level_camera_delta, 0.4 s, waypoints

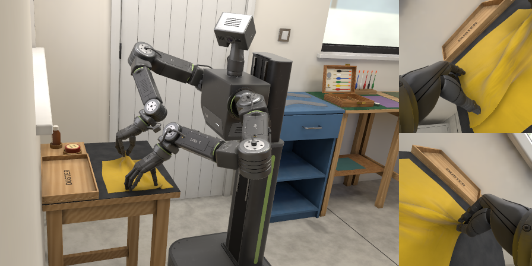R -229 602 1371, -13 99 -5, -92 -14 -36, 0, tips 13 24 105, 18 36 103, 3 36 105, -11 38 102, -23 40 92. L -130 630 1198, -1 100 0, 93 1 36, 81, tips 12 4 105, 18 -88 105, 3 -95 104, -10 -85 102, -23 -82 89. Base. Camera 642, 3 34 94, 100 -9 0

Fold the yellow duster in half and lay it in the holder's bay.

R500500500501500500500t501521493i499493496m501497498r500501500l500500500 L503492500499500500500t500504500i500503500m500505501r500499500l499499499 B500501500
